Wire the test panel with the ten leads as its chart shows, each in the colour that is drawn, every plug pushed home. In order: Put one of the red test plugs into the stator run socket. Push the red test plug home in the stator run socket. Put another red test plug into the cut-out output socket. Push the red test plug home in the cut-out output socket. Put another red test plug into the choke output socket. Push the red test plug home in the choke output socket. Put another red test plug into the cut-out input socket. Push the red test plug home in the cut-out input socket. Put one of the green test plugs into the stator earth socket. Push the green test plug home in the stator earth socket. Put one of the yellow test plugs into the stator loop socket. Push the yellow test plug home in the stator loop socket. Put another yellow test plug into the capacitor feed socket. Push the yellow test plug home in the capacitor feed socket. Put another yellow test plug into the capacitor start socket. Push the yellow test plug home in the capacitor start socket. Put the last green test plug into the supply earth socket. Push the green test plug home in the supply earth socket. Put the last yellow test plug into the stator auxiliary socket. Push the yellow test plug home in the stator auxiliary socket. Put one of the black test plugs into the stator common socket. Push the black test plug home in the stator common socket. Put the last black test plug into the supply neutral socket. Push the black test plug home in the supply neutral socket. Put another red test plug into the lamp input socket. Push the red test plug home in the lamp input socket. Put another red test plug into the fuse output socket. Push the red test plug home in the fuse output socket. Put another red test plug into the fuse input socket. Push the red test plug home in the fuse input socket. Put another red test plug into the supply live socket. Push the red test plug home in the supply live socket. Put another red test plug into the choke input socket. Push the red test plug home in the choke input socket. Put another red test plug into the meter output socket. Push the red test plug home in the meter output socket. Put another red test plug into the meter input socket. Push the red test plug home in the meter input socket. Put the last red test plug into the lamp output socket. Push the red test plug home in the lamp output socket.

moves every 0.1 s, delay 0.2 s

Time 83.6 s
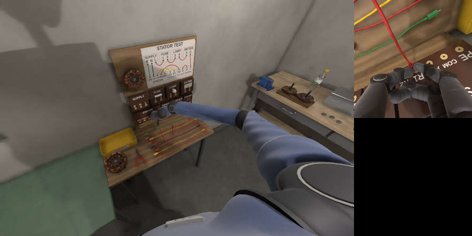C546 R453701447466573559407466489000t500490673i515510673m485475619e591624366 E480545

hold
hold
Rt500487500i500510503
Rt500488500i500514506
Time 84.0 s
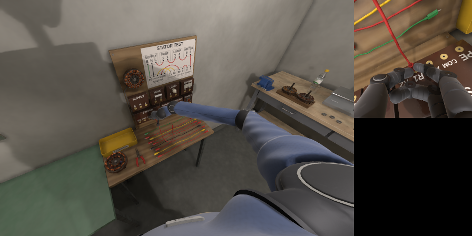C546 R453701447466573559407466489000t500490673i515510673m485475619e591624366 E480545

Rt500488500i500516506
Rt500488499i500505504
Rt500492498i500495500
Rt500498497i500492499
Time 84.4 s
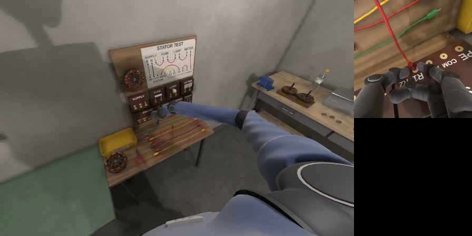C546 R453700447466573559407466489000t500479672i515522678m485475619e591624366 E480545

Rt500503498i500494499
hold
Ri500498500
hold
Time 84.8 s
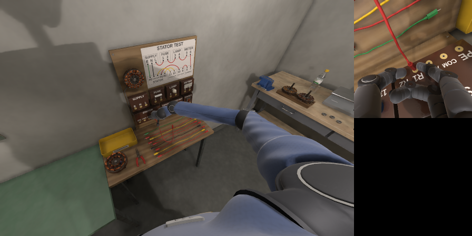C546 R453700447466573559407465489000t500474670i515517678m485475619e591624366 E480545

hold
R502499493501500501500
R505500488502501501500
R506504487502501501500
R504507491502501501500e507501497
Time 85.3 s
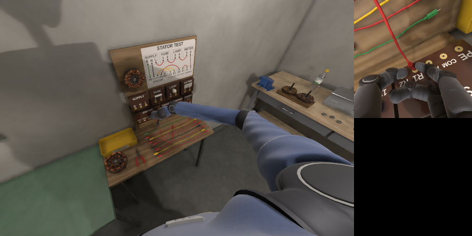C546 R454701446465573559407465489000t500476669i515515678m485475619e594625364 E480545

R501506494
hold
hold
hold
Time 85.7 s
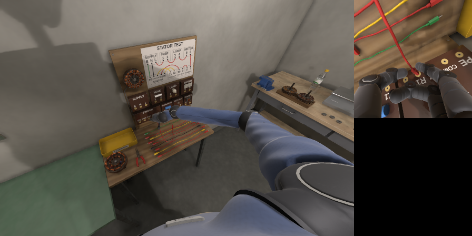C546 R455703443465571561407464489000t500476669i515515678m485475619e595625364 E480545

hold
R499500498
hold
hold
hold
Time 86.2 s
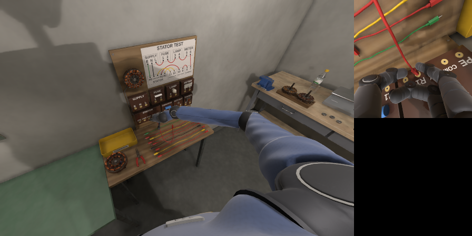C546 R455703443465571561407464489000t500476669i515515678m485475619e595625364 E480545

Rt500513499i500486493
hold
Ri500488494
Rt500505499i500494497
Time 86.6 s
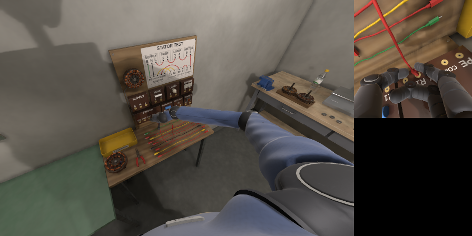C546 R455703443465571561407464489000t500485669i515505673m485475619e595625364 E480545

Rt500508495i500490494
Rt500509495i500485491
Rt500509495i500483490
Rt500509495i500483490
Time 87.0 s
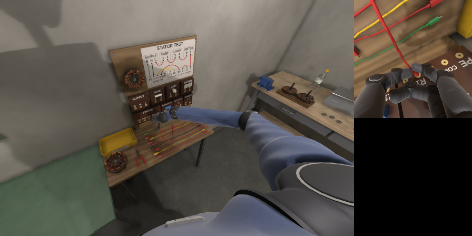C546 R455703443465571561407464489000t500487668i515504673m485475619e595625364 E480545

Rt500509494
hold
hold
R498499501
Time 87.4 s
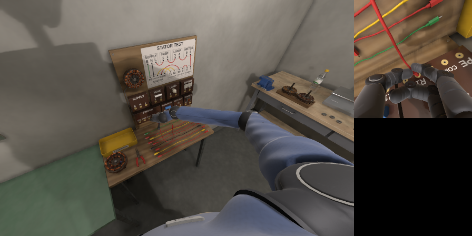C546 R455703443465571561407464489000t500488667i515504672m485475619e595625364 E480545

R497498503
R495497505
R495497507501500501500
R495497507t500504501i500495499
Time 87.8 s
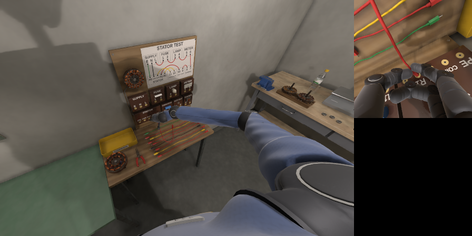C546 R454703444465571561407464489000t500487667i515503671m485475619e595625364 E480545

R496497508t500508499i500493499
R495497507t500512497i500491498
R497500505t500515493i500488496
R497500506t500517492i500486494
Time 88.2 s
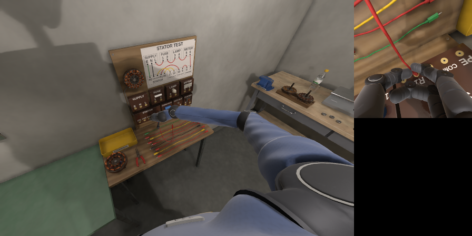C546 R453703445465571561407464489000t500487668i515503672m485475619e593626365 E480545

R497501506i500484492
R496498505
R495496504
R496495502
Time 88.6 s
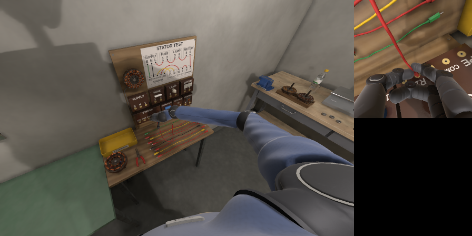C546 R453704446465571561407464489000t500491665i515503673m485475619e593626365 E480545

R497496500t500497503i500494495
R498496499t500497502
Rt500497501i500492494
R499497499t500500498i500491493
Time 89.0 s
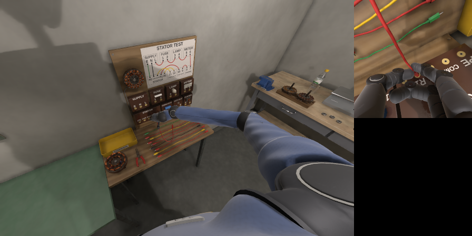C546 R453704445465571562407464489000t500490666i515503673m485475619e593626364 E480545

Rt500504496i500489492
Rt500507495i500489492
hold
Rt500488501i500507505
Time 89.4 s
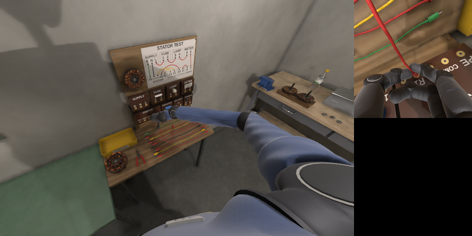C546 R453704445465570562408464489000t500487666i515501670m485475619e594626364 E480545

Rt500482505i500509506
Rt500483504i500510506
Rt500484503i500510506
Rt500494501i500508505
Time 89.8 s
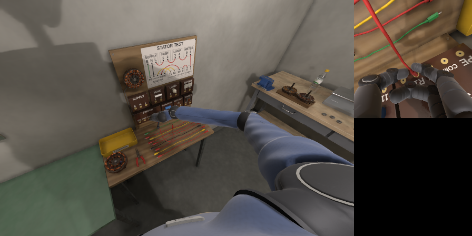C546 R453703445465570562408463489000t500472669i515508675m485475619e594626364 E480545

Rt500499501i500502502
Rt500503500i500496498
Ri500494498
Ri500496498
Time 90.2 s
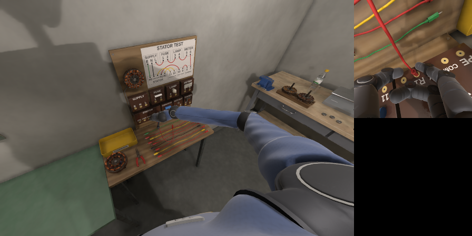C546 R453703445465570562408463489004t500467670i515513679m485475619e594626364 E480545

Ri500498499
Ri500498499
Ri500497499
hold
Ri500496498
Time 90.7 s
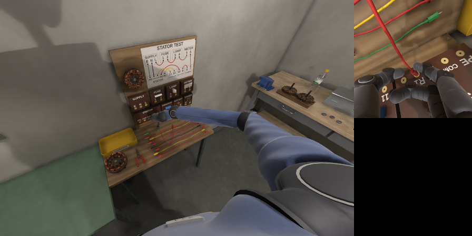C546 R453703445465570562408463489002t500468670i515509677m485475619e594626364 E480545

R500497498
R503490493
R507484487i500499500
R512483476500502499500i500502501e515496496
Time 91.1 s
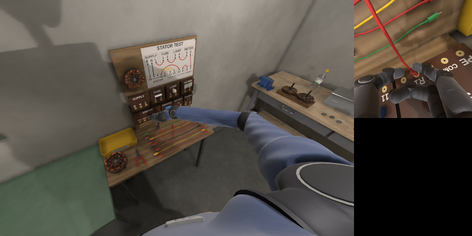C546 R453703445465570562408464489000t500468670i515506676m485475619e594626364 E480545

R517486466500504499500e518498493
R523489460501506499500e522502489
R527494459501508498500e522506486
R535501471500511498500e520506486
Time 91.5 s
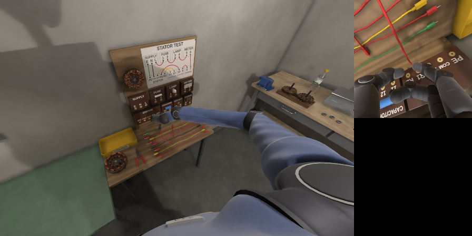C546 R460697434468570563407464493000t500468670i515507676m485475619e601625362 E480545

R540508488500513497500
R542515507501514497500
R538518521501513497500
R533521529501512497500
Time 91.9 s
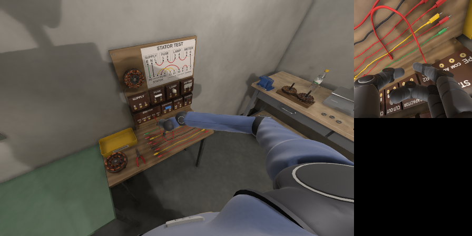C546 R477699426482571568406467509001t500468670i515508676m485475619e611627356 E480545

R527523531501512498500e495502501
R516525529500510498500e487504504
R505525527500508498500
R497524521501506498500
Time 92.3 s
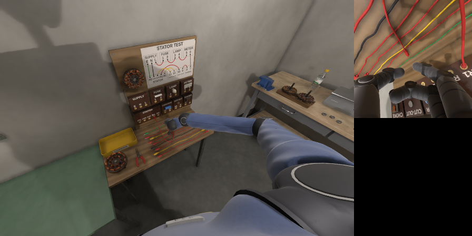C546 R489708438495571571408470523001t500468670i515508676m485475619e611628355 E480545

R494519515501504499500
R493513510500503499500
R495508506
R496503502
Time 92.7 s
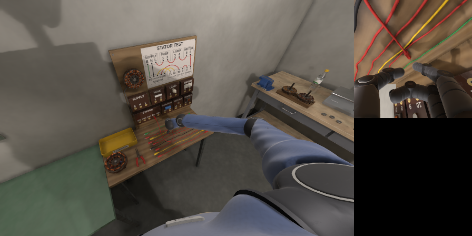C546 R489718446501571571409472530001t500468670i515508676m485475619e603631357 E480545

hold
hold
hold
Rt500495500i500492494
hold
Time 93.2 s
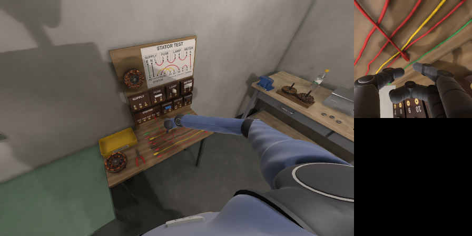C546 R488720448503571571409472531001t500468670i515508676m485475619e599632357 E480545

Ri500492494
hold
hold
hold
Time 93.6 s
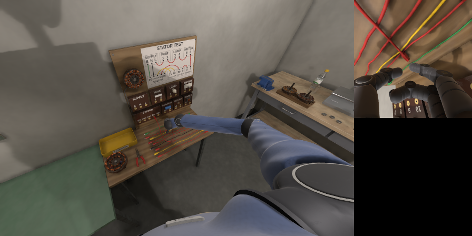C546 R488720448502571571409472531001t500464670i515499670m485475619e599632357 E480545

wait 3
R499508496501503500500
R499516493501505501500
R498517493
R499512497501501500500
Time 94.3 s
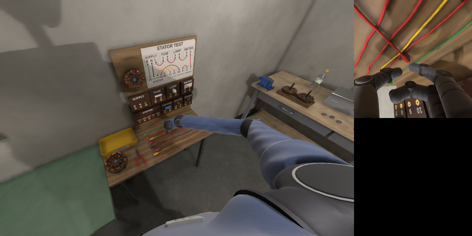C546 R488723447504571571410472533001t500463670i515498669m485475619e599633357 E480545

R500507498
hold
hold
Ri500499499
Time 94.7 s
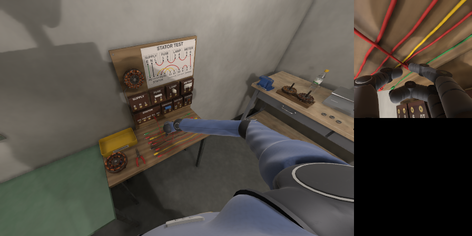C546 R488727446506570571411471535000t500464669i515498669m485475619e597634358 E480545

hold
Rt500518499
Rt500517501
Rt500517500
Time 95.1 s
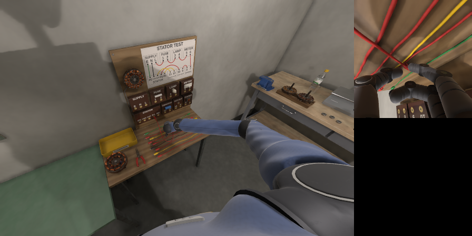C546 R488727447506570571411472535000t500465669i515498669m485475619e596634358 E480545

R499498499t500518497i500499500
Rt500522493i500496499
Rt500523490i500492496
Rt500523490i500485493
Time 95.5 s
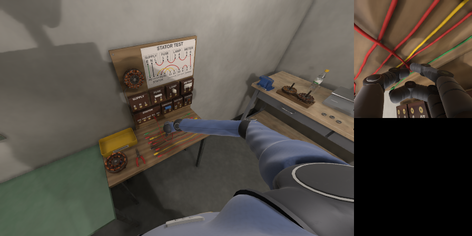C546 R488728446505570571411471535000t500484671i515504672m485475619e597634357 E480545

Rt500523490i500483491
Ri500482490
hold
hold
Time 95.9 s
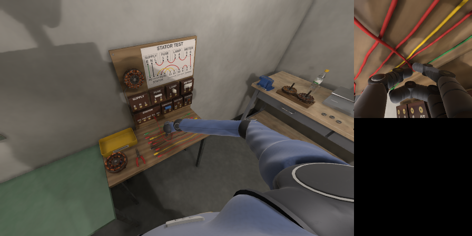C546 R488728446505570571411471535000t500489673i515509674m485475619e597634357 E480545

R499498499
R499497499
R499496499
R500496499
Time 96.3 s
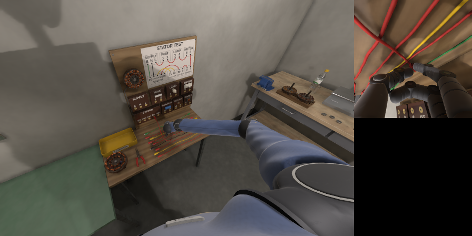C546 R487727446505570571411471535000t500490673i515509674m485475619e597634357 E480545

R500496499
R500496499
R499493499
R499491499
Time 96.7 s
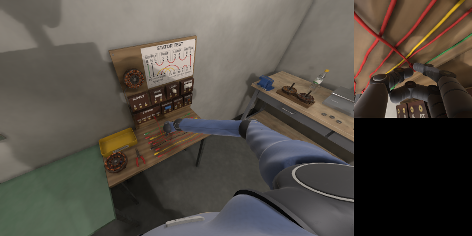C546 R488726446505570571411471535000t500490673i515509674m485475619e597634357 E480545

R499493499
hold
hold
R500487498500499500500e504496502
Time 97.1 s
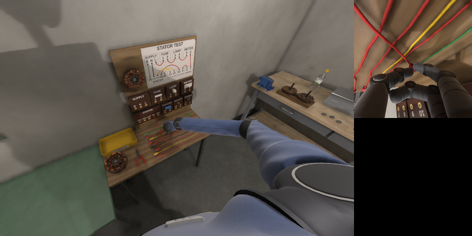C546 R488724446505570571411471535000t500490673i515509674m485475619e597634357 E480545

R502475499500496501500
R510467503500491501500
R520467508499486502500
R529472513499483503500
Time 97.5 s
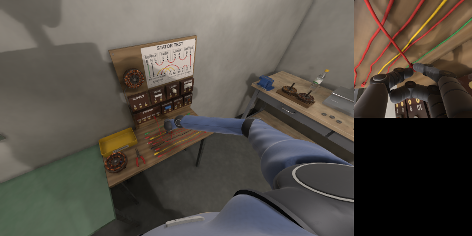C546 R489716446500570571409470529000t500490673i515509674m485475619e604630357 E480545

R536479516499481503500
R535484518499481503500
R530485522499482503500e535469494
R520489524499484502500
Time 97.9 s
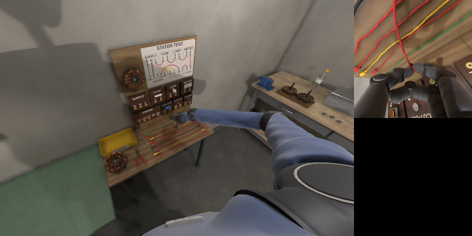C546 R500708452483571569406468509000t500490673i515509674m485475619e618619356 E480545

R511492525499487502500
R500495522499490502500
R497496517499494501500
R496496509
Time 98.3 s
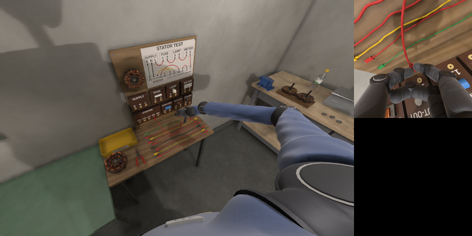C546 R506705463466571562407465489000t500490673i515509674m485475619e627609355 E480545

R498497502500499500500
hold
R500498498
hold
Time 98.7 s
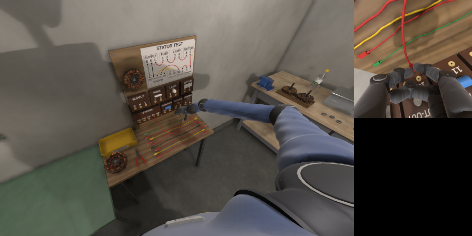C546 R505705466464571560408464487000t500490673i515509674m485475619e626609356 E480545

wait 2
R499498499
hold
R499497499
hold
R499498499
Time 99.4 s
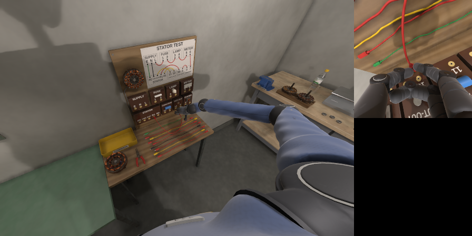C546 R505705466464571560408464487000t500490673i515509674m485475619e626609356 E480545

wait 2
R498492505498500499500
R497486511497500498500
R496486513497500498500
R496491510
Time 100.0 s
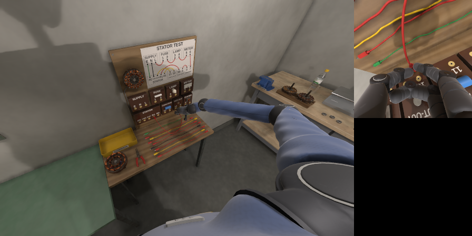C546 R505704467464572560407465487000t500490673i515509674m485475619e625609357 E480545

R497494506
hold
hold
hold
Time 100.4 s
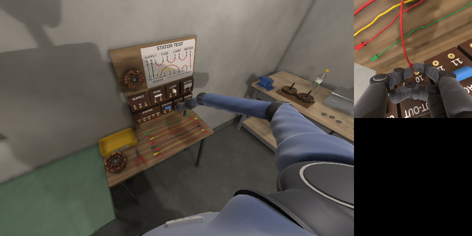C546 R504700471465574558407466488000t500490673i515509674m485475619e622607360 E480545

hold
hold
R497499501
R496499504
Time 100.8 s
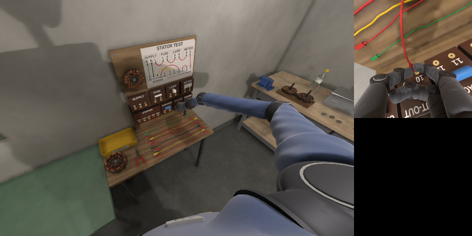C546 R504700471465574558407466488000t500490673i515509674m485475619e622607360 E480545

R495498505
R496497504
R497497504
R497497504e494498505
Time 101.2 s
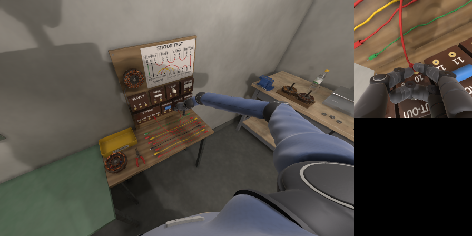C546 R502700473465574558407466488000t500490673i515509674m485475619e620607361 E480545

hold
hold
R498498500
hold
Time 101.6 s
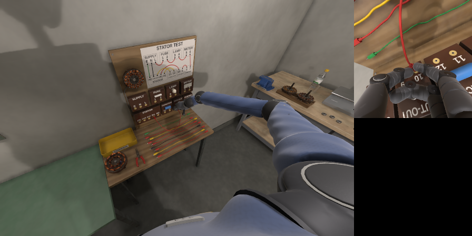C546 R502700475465574558407466488000t500490673i515509674m485475619e619606363 E480545

hold
hold
Rt500487500i500507501
Rt500488499i500513504
Rt500488499i500517506
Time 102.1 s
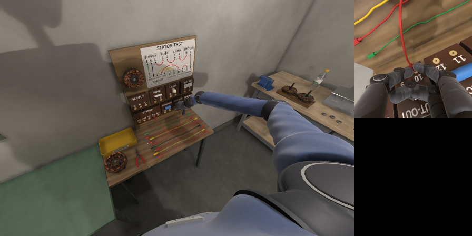C546 R502700475465574558407466488000t500490673i515509674m485475619e618607362 E480545

Rt500488499i500508505
Rt500494498i500497501
Rt500499498i500493500
Rt500503498i500494499
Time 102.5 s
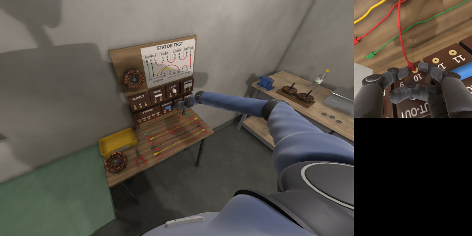C546 R502700475465574558407466488000t500476672i515523679m485475619e619607362 E480545

hold
Ri500498499
hold
Ri500499500
